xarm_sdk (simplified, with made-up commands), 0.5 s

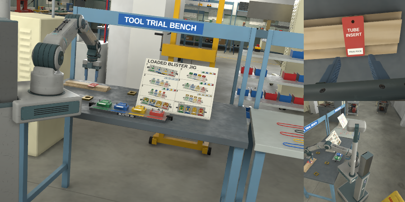R 582 440 906, 0 0 -100, 58 -81 0, 56. Base. Camera -677 -1470 1423, 66 70 -26, 74 -66 11
arm.set_servo_cartesian([581.8, 440.0, 906.5, -179.8, 0.1, 35.5])
arm.set_gripper_position(432)
base.move(0.0, 0.0, 0.0)

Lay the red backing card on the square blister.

arm.set_servo_cartesian([583.9, 437.9, 870.1, -179.8, 0.1, 35.5])
base.move(0.1, 0.0, 0.0)
